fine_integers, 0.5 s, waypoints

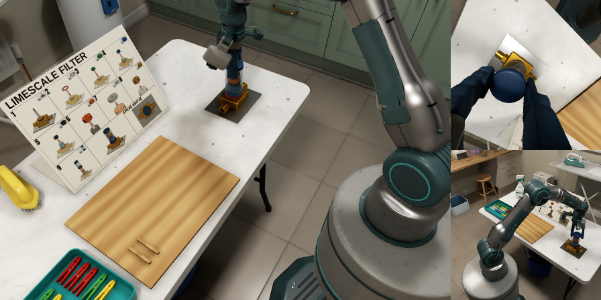R 638 -39 145, -2 0 -100, -61 79 1, 57. Base. Camera -48 597 876, 49 -43 -76, -66 -75 0
63833,-3900,14465,10155,-29559,-61,5705,0,0,0

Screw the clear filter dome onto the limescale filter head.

66828,-3550,14400,-7014,-30545,-64,4941,-6,18,0
